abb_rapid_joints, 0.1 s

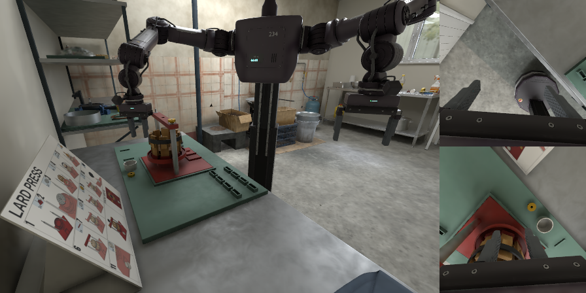R joints 107 54 -132 79 -64 15 -74, 522 -411 209, 0 1 -100, 17 -99 -1, 41. L joints 112 54 -124 93 -73 12 128, 505 330 265, 0 0 -100, 0 -100 0, 110. Torso joints 863. Base. Camera 1139 133 451, -88 -30 -36, -32 95 0
T_ROB_R: MoveAbsJ [107.1,54.1,-131.5,79.4,-64.1,15.1,-74.4], vmax, fine, tool0;
T_ROB_R: g_MoveTo 41.5;
T_ROB_L: MoveAbsJ [112.1,53.5,-124.0,93.3,-73.2,12.0,127.7], vmax, fine, tool0;
T_ROB_L: g_MoveTo 110.0;
Set_torso [862.5];
Set_base [0.0,0.0,0.0];

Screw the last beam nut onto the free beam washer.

T_ROB_R: MoveAbsJ [96.5,52.9,-126.6,68.6,-61.4,14.6,-103.2], vmax, fine, tool0;
T_ROB_L: MoveAbsJ [112.6,53.5,-123.9,93.3,-73.7,12.3,127.6], vmax, fine, tool0;
Set_torso [858.3];
Set_base [-0.1,0.0,0.0];
